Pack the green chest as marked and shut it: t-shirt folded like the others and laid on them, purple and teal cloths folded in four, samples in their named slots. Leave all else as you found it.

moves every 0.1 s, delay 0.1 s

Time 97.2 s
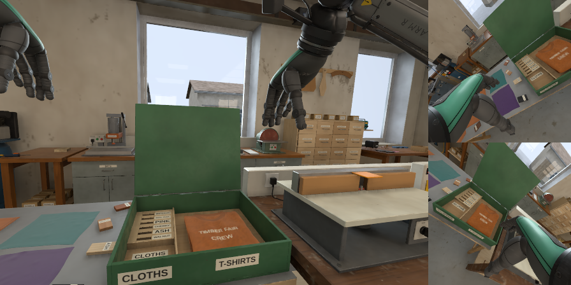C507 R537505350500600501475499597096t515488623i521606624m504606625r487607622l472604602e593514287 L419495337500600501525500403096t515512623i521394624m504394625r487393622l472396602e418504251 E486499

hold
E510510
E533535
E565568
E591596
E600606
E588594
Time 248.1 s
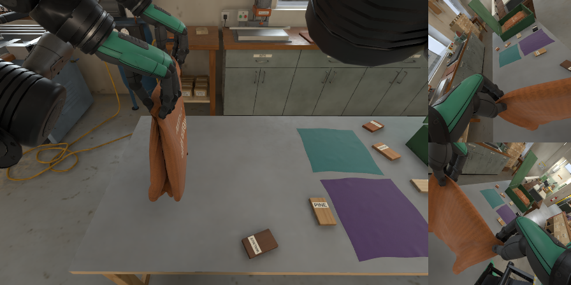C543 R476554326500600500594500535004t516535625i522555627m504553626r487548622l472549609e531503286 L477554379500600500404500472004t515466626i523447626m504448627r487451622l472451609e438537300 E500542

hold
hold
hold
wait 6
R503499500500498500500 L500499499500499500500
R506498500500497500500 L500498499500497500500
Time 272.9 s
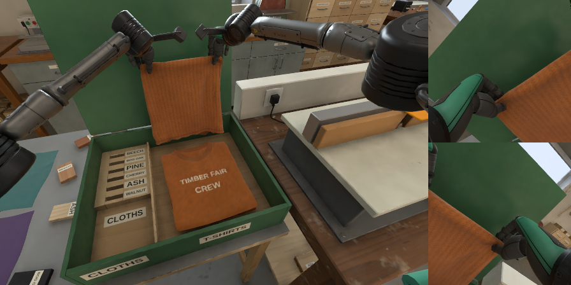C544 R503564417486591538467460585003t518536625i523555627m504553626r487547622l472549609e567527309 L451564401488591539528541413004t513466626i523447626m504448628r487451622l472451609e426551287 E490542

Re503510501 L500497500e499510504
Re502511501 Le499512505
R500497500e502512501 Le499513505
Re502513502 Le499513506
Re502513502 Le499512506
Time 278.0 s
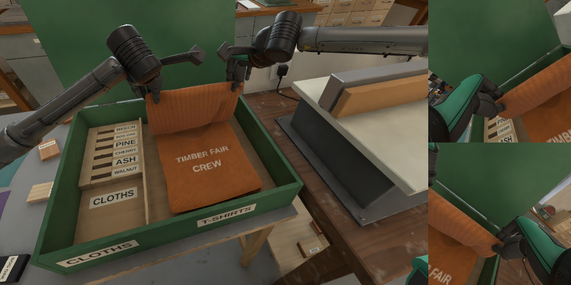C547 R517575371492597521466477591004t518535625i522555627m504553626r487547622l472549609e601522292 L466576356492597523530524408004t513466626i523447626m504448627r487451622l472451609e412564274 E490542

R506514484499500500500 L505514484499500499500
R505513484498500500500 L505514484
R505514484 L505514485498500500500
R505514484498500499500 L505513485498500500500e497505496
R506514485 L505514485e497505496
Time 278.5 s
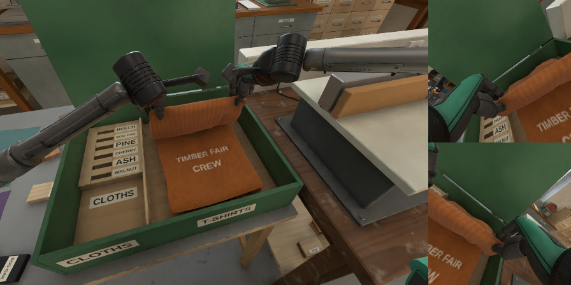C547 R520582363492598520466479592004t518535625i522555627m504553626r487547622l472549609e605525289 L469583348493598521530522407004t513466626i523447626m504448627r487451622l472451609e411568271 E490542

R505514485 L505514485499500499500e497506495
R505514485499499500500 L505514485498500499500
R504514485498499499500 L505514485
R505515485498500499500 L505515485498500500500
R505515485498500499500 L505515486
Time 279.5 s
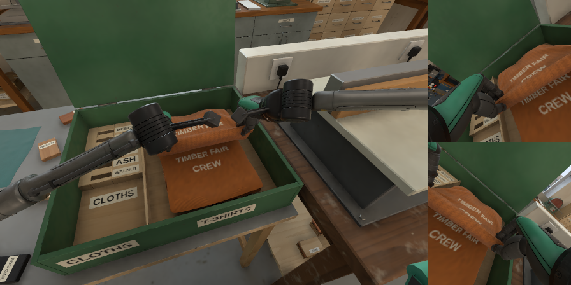C547 R525598349494599515465484592004t518535625i522555627m504553626r487547622l472549609e611530284 L474598334495599516530517406004t513466626i523447626m504448627r487451622l472451609e409575265 E490542

R505515486 L504514485
R505514485498500499500 L505514485498500500500
R505513485 L505514486
R505512486498500499500 L505512486498500499500
R504512486 L504511486498500499500
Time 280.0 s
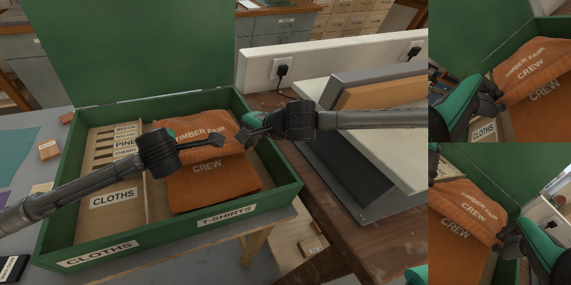C547 R527605342495599512465487593004t518535625i522555627m504552626r487547622l472549609e614533281 L476606326495599513530514406004t513466626i523447626m504448627r487451622l472451609e409579262 E490542

R504510487498500499500 L504510488498500499500e499504498
R504509488 L504510488e499503499
R504508489498500499500 L504508489498500500500
R503507490 L503507490
R503507491498500500500 L503507491498500499500
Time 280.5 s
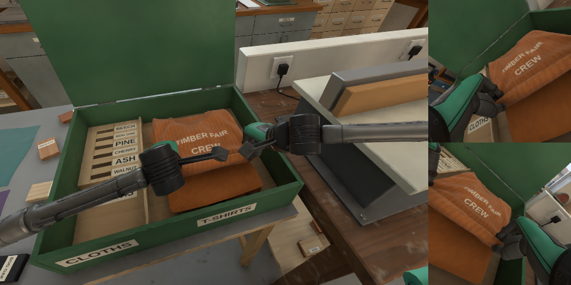C547 R529609335496599510465490593004t518535625i522555627m504552626r487547622l472549609e616535279 L478610320496599510530511405004t513466626i523447626m504448627r487451622l472451609e409580260 E490542

R503506492 L502506492
R502505493 L503505493
R501504493499500499500 L502504494
R501503495e499498501 L502503495499500500500
R501502496e500498500 L501502496
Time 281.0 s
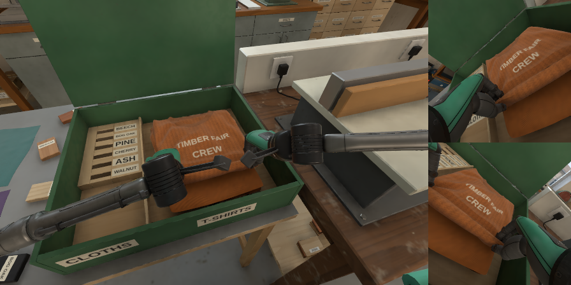C547 R530612332497600508465492593004t518535625i522555627m504552626r487547622l472549609e617537278 L479613317497600509530510405004t513467626i523447626m504448627r487451622l472451609e409582259 E490542

R501501498e501499499
Re501500499
hold
hold
hold
hold
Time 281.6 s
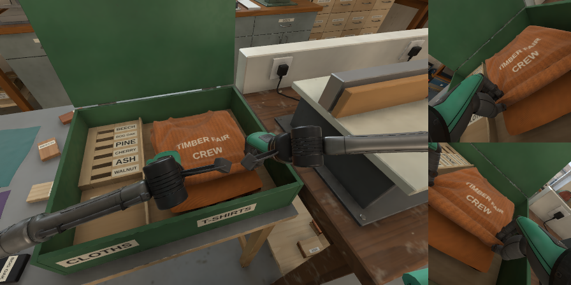C547 R531613331497600508465492593004t518535625i522555627m504552626r487547622l472549609e617536278 L480614316497600509530509405004t513467626i523447626m504448627r487451622l472451609e409583258 E490542

hold
R500501499
hold
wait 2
R501501498499500500500 L501502497
R501503496 L502503495499500499500
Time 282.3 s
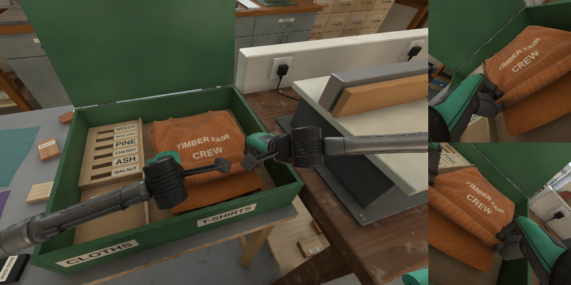C547 R531613331497600508465492593004t518535625i522555627m504552626r487547622l472549609e617537278 L479614316497600509530509405004t513467626i523447626m504448627r487451622l472451609e409583258 E490542

R502505493498500499500 L502506493497500499500
R503507492497500499500 L502507493497500499500
R503508492496500499500 L502508492496500499500
R503508492496500499500 L503508492496500499500
R502507492496500498500e500505500 L503508492495500499500
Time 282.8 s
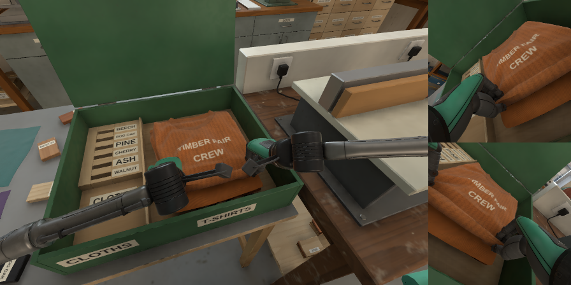C547 R532617328498600503465496594004t518535625i522555627m504552626r487547622l472549609e617537277 L481617313499600504531504405004t513467626i522448626m504448627r487451622l472451609e410584257 E490542

R502508493495500498500 L503508492495500498500
R502507494495499498500 L502507494496500498500
R502506495496499498500 L501507495496500499500
R502506495 L501507496
L501506496
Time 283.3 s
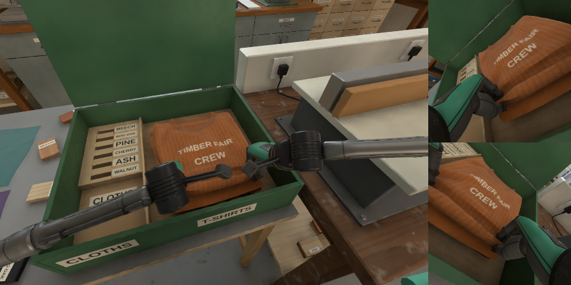C547 R533618325501600497464503593004t518534626i522555627m504552625r487547622l472549609e617538277 L482619311501600498531498405004t513468626i522448626m504448627r487451622l472451609e410585256 E490542

Lt504469488
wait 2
R502505496498500499500i497482493 L501506495498500499500t504470488
R502505495497500499500t499518493i498490496m500500498r500506501l499506501 L501505495497500499500t503479492i498506497m500503497r499496500l499494501
R502505495496500499500t498501498i499505499m500512500r500514501l498515501 L501505494496500499500t502497497i499488501m500489499r500489500l498485501
R503504496t497488499i500514500m500516500r499522500l499522501 L501505495t502509499i499481500m501484500r500480500l499478500
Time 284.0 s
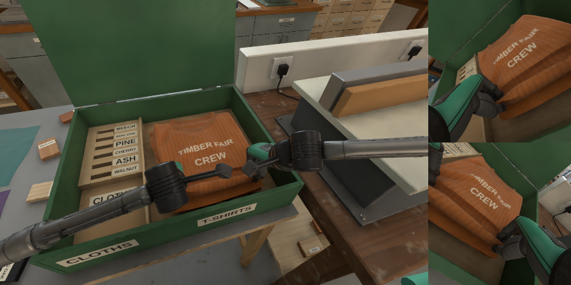C547 R533618325501600496464504593005t518535625i521556627m504553625r487550622l471552610e617538277 L482619310502600497530497405005t513467626i522447626m503447626r487449622l472448610e410585256 E490542

R503504495497500498500t497485499i500515498m500516500r500517500l501519499 L501504495497500500500t501513499i499481499m501486499
R502504496497500498500t498485499i500516498m500512500r501508499l502511499 L500503497497500500500t500513500i499483499m501483500r501490499l501491499
R501503498497501498500t499494500i500513498r501506499l502505499 L499502499497499499500t500506500i499485499m500485500r500493500l502494499
R501502500497501499500t500499500i500511499 L499502500497499499500t500501500i499488500m500488500
R501502500497500499500m500503501 Li500490500m500491500r500497500
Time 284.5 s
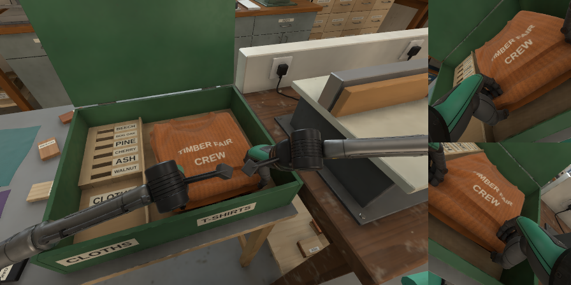C547 R533619323503600492465508593037t514519624i521571623m504572625r488570622l472574610e617538278 L483619308503600492530492405038t515480624i521428624m504427624r488429622l472427609e411586256 E490542

R501502500497500499500i500508501 L499501500498500500500i500493501m500494501
R501501499i500506502 L499501500497500499500t500499500m500496502
R501501499498500499500t500501500 L500501500497500499500i500496502m500498502
R501502499497500499500i500504502 L500502500i501498502m500500502
R501502500497500498500i500503502 L500502499498500500500m500501502
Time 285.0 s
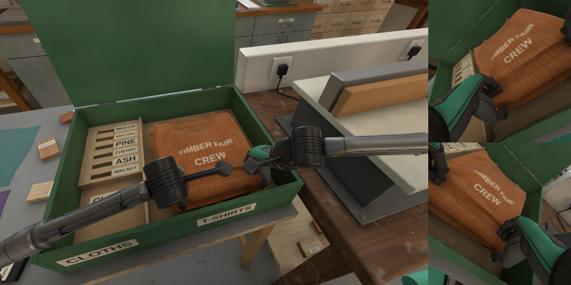C547 R534618321504599489465512593039t515521624i521575624m504574625r488573621l473575609e617537278 L483619307504599489530489405041t515479624i520424625m504422625r488427622l473425609e411586256 E490542

Rm500499500 Li501499501m500502501
Ri500502501 L500503499498500500500i500500501
Ri500501501m500498500 Lm499503500
Li500501500m499504500
Ri500501501 Li500502500m499504500
Ri500500501 Li500503500m500504500
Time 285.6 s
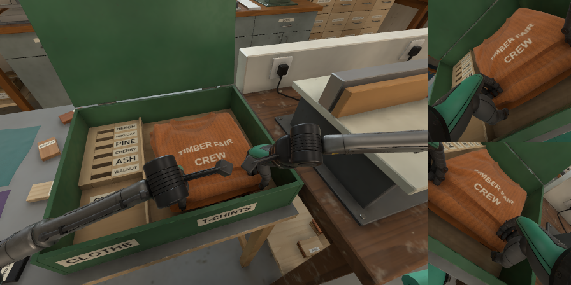C547 R534618321505599488465513593037t515521624i521575626m504573626r488573621l473575609e617537278 L483618306504599488530488406039t515479624i521424626m504425626r488427621l473425609e411586256 E490542

hold
Li501504500
Ri499500500 Li501504499m500502500
L500503499i500504499
Ri500500499 Li500504499
R501503498i500499499 L500502499
R502500497 L500499498498500499500
R502496497498500499500 L501495497
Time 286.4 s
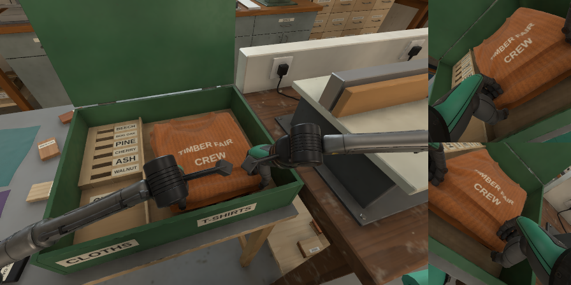C547 R534618321505599488465513593037t515521624i521574625m504572626r488573621l473575609e617537278 L483618306504599488530487406035t515479624i521429625m504428626r488427621l473425609e411586256 E490542

R502491496497500499500i500498500 L501491496498500499500m500500499
R501487496 L501487496498500500500
R501484497498500499500 L501484498498500500500i500499500e502494508
R500483499 L501482499m500499500
R500483501 L500482500i500498500
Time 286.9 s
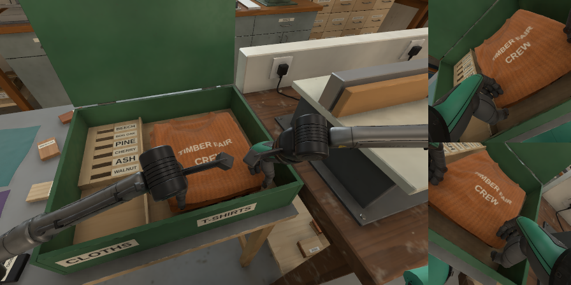C547 R535612319506599484465517592036t515521624i521572625m504572626r488573621l473575609e618536276 L483613305505599485530484406035t515479624i521429625m504429625r488427621l473425609e412585258 E490542

R499483501 L500483500
R499483501501500501500 L500484501
R499483501 L500483501501500500500e501493508
R500483502 L499483502e497487511
R499484503501500500500 L499483503502500501500e495481513
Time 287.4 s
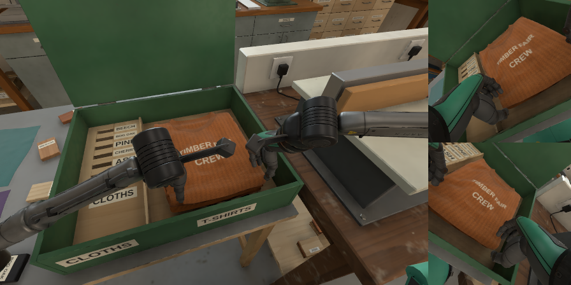C547 R534604320505599485465516592036t515521624i521572625m504572626r488573621l473575609e619534274 L483604305505599486530485406036t515479624i521428625m504428625r488427621l473425609e413583261 E490542

R499484504 L498485504e494479513
R498486504 L499486504e495480511
R499490503 L499490503e495485508
R499493503501500500500 L499493502e497490505
L499497501
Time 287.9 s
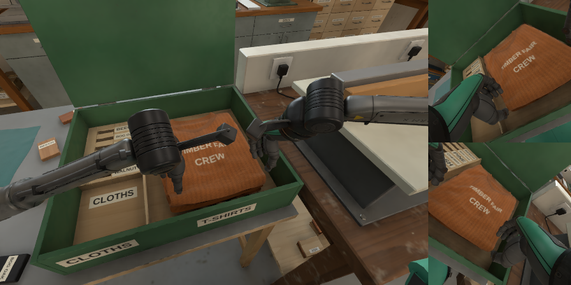C547 R534597322505599486465515592036t515521624i521572625m504572626r488573621l473575609e619532274 L483598306504599487530486406036t515479624i521428625m504428625r488427621l473425609e410574267 E490542

hold
hold
hold
R495493502501501501500t500497500i500503500m500502500r500503500l500503500 L494492504502501500500t500503500i500497500m500497500r500497500l500497500e492489501
R490484504502503501500t500495500i500505500m500504500r500505500l500505500 L486484508503502500500t500505500i500496500m500495500r500496500l500496500e482477501
R484475508503505501500m500504500r500504500 L476474512504504501500t500504500r500496500e473464498
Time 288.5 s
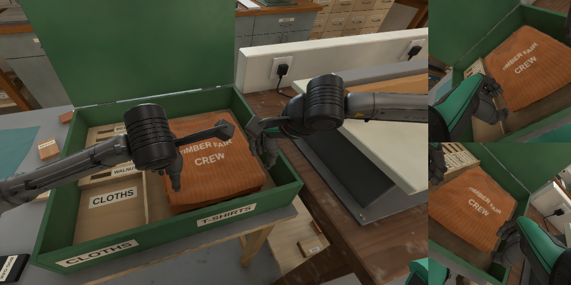C547 R532595322504599488466513593038t515520624i521574625m504573626r488574621l473576610e618531274 L481595308504599488530488405039t515480624i521426625m504426625r488426622l473423609e409571267 E490542

R481470510504506501500i500502500 L471470514504505501500e472466493
R478466511505507501500 L468466516504505501500
R478466510505507501500 L468466516504504501500
R478466510505507501500 L468465517505504501500
R480467510505506501500e481480514 L469466516505505501500
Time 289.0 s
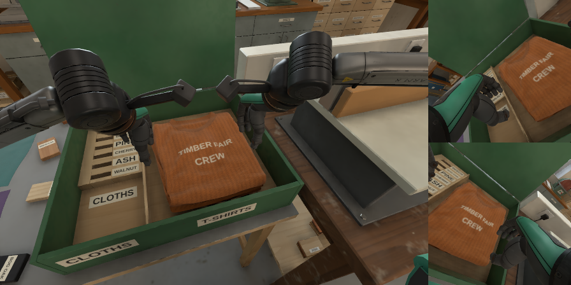C547 R523580327501600494476506597045t515517624i521577625m504577626r488577621l473579610e612525282 L467580315501600495523495403044t515483624i521424625m504423625r488423621l473421609e396557264 E490542

R483472509504505501500 L473472513504504501500
R486479507503504501500 L480478510503503501500
R492489504 L489489505
L496495503
R501499500
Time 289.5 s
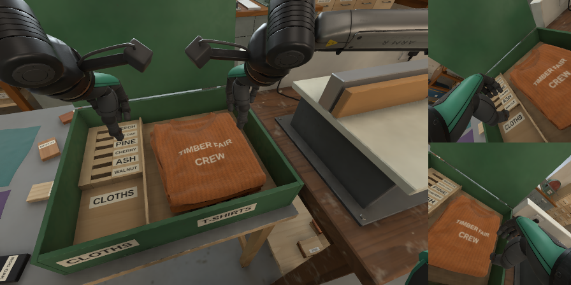C547 R516569331500600499483501599045t515517624i521577625m504577626r488577621l473579610e604518287 L457569321500600500517500401044t515483624i521424625m504423625r488423621l473421609e390551258 E490542

hold
hold
L500500499
B500504500
B499510501
B498516502
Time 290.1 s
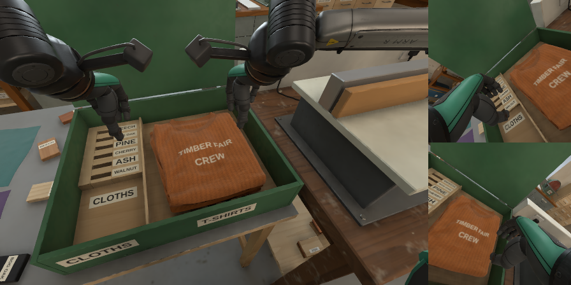C547 R516569331500600499483501598045t515517624i521577625m504577626r488577621l473579610e604518287 L457569321500600500517500402044t515483624i521424625m504423625r488423621l473421609e390551258 E490542

B497521503
B496526504
B495531504
B494536505
B494540505
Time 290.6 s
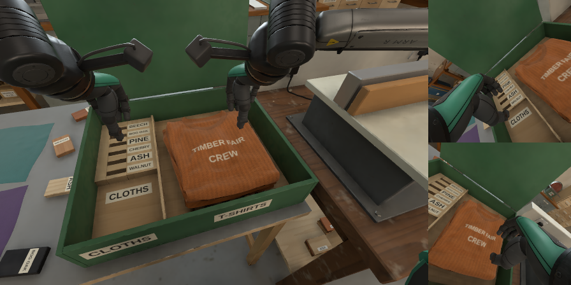C547 R516569331500600499483501598045t515517624i521577625m504577626r488577621l473579610e604518287 L457569321500600500517500402044t515483624i521424625m504423625r488423621l473421609e390551258 E490542

B493544506
B493548506
B492552507
B491555507
B491557508
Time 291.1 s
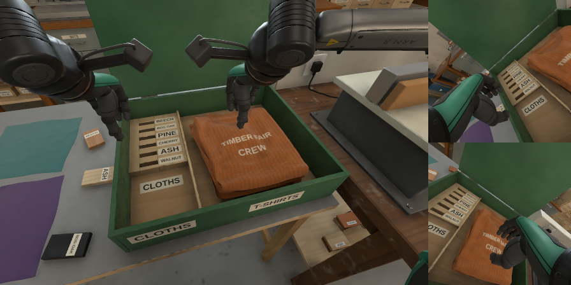C547 R516569331500600499483501598045t515517624i521577625m504577626r488577621l473579610e604518287 L457569321500600500517500402044t515483624i521424625m504423625r488423621l473421609e390551258 E490542

B491559508
B490561508
B490563508
B490564508
B490564509
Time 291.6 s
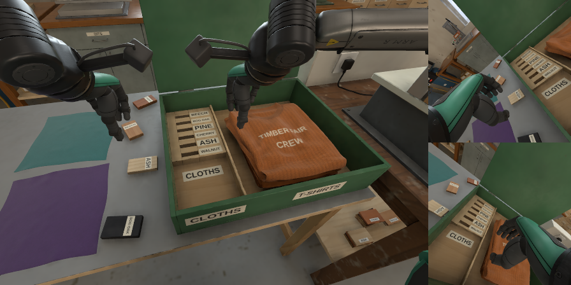C547 R516569331500600499483501598045t515517624i521577625m504577626r488577621l473579610e604518287 L457569321500600500517500402044t515483624i521424625m504423625r488423621l473421609e390551258 E490542

B490564509
B490563509
B490562508
B490560508
B491559507
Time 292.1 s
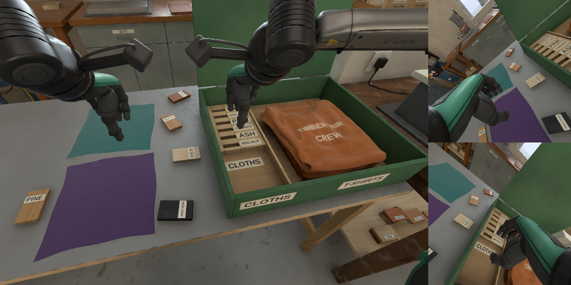C547 R516569331500600499483501598045t515517624i521577625m504577626r488577621l473579610e605518287 L457569321500600500517500402044t515483624i521424625m504423625r488423621l473421609e390551258 E490542

B492556507
B492553507
B492550507
B493546506
B493542505
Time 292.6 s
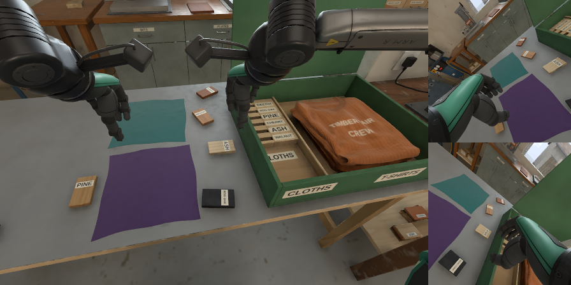C547 R516569331500600499483501598045t515517624i521577625m504577626r488577621l473579610e605518287 L457569321500600500517500402044t515483624i521424625m504423625r488423621l473421609e390551258 E490542

R501500500 B494538505
B495534505
B496529504
B496523503
B497518502
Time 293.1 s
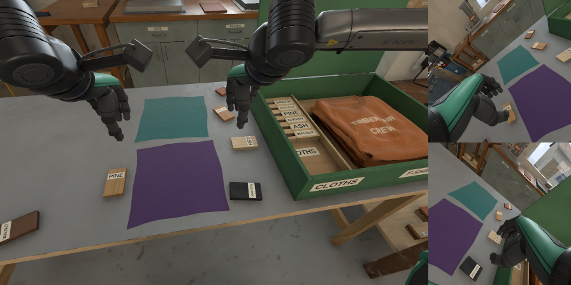C547 R516569331500600499483501598045t515517624i521577625m504577626r488577621l473579610e605518288 L457569321500600500517500402044t515483624i521424625m504423625r488423621l473421609e390551258 E490542

B498512502
B499507501
hold
hold
hold
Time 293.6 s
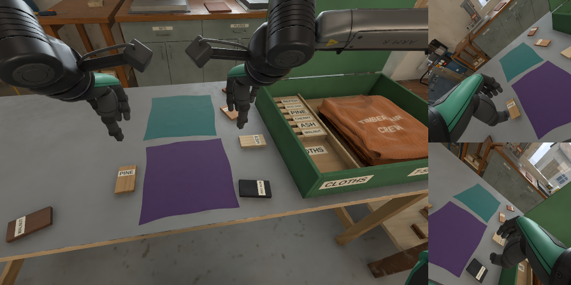C547 R516569331500600499483501598045t515517624i521577625m504577626r488577621l473579610e605518288 L457569321500600500517500402044t515483624i521424625m504423625r488423621l473421609e390551258 E490542

hold
hold
hold
R500504500e501512503 L500504500e502511502
R500513501e501529507 L500513501e505526505
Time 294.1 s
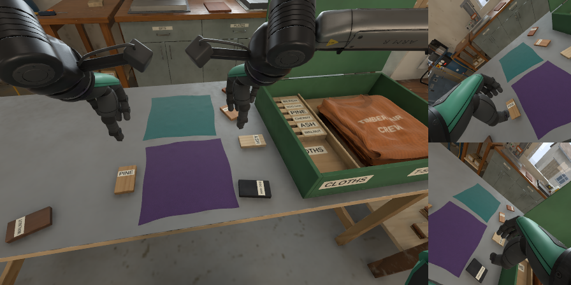C547 R516569331500600499483501598045t515517624i521577625m504577626r488577621l473579610e604518287 L457569321500600500517500402044t515483624i521424625m504423625r488423621l473421609e390551258 E490542

R500523501499500500500e501545510 L500523501499500500500e506541507
R500528501e501549511 L500528501e506546507
R499530501e500548510 L500530501e506545507
R499527500e500543509 L500527500e505541507
R500524499e500540509 L500524500e505539508
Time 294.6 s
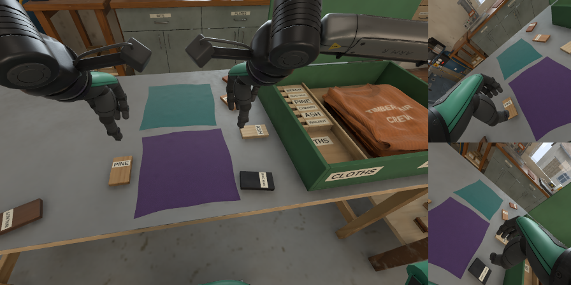C549 R516570327500600499483501599045t515517624i521577625m504577626r488577621l473579610e606527288 L457570317500600499517499401044t515483624i521424625m504423625r488423621l473421609e393559257 E490542

R501521499e500539508 L500521499e505537509
R500520499e499539509 L500520499e507538510
R500515500e498537510 L501515499e508536512
R500508499e497529508 L500508499e509529512
R500501499501500500500e498516505 L500500499501500500500e507515508
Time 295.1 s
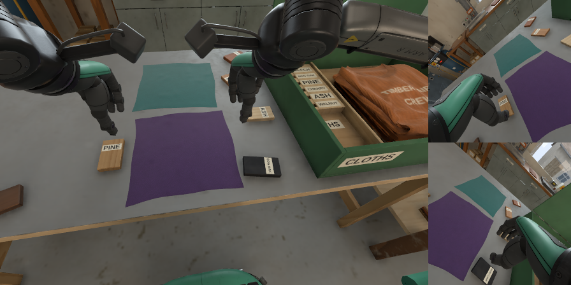C552 R518567321499600499483501599045t515517624i521577625m504577626r488577621l473579610e606533286 L458567311500600500517500401044t515483624i521424625m504423625r488423621l473421609e397564255 E490542

hold
hold
hold
L500502500
E502499
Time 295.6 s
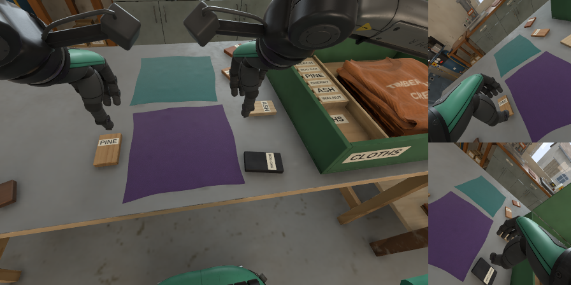C553 R518564320499600500483500599045t515517624i521577625m504577626r488577621l473579610e606534286 L459564310500600501517501401044t515483624i521424625m504423625r488423621l473421609e399565257 E490542

E515494
R500500499 E533486
E544482
E537485
hold
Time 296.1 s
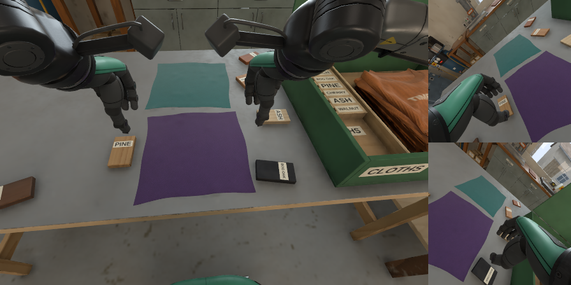C551 R526565318499600500492500600045t515517624i521577625m504577626r488577621l473579610e611535276 L467565313500600500508500400044t515483624i521424625m504423625r488423621l473421609e402566265 E495540

hold
hold
hold
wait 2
R500503501 L500503501
R499506503 L500506503e495496498
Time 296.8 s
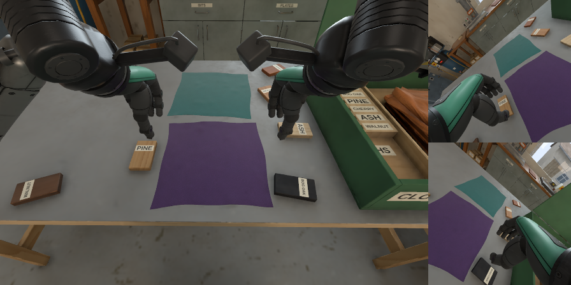C549 R534566315499600500500500600045t515517624i521577625m504577626r488577621l473579610e615535267 L473566315500600500500500400044t515483624i521424625m504423625r488423621l473421609e405567272 E500538

R498511505 L501511505e490492496
R498514507 L501513507e488489496
R498517509 L501517508e489491495
R497520510 L501519509500500500500e493497495
R497522510 L501522509
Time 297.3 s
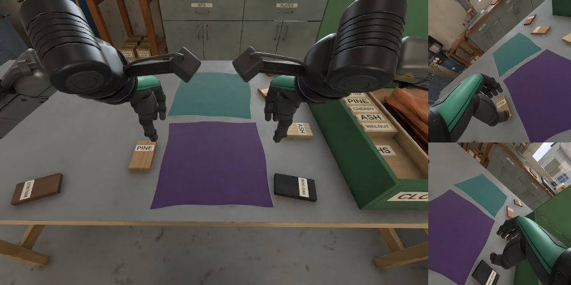C549 R533572318500600499500501600045t515517624i521577625m504577626r488577621l473579610e614538268 L474572318500600500500500400044t515483624i521424625m504423625r488423621l473421609e401563271 E500538

R497523510 L501523509
R497522510 L501523509
R497521510 L501522509
R498521509 L501521508
R498521507 L501520506
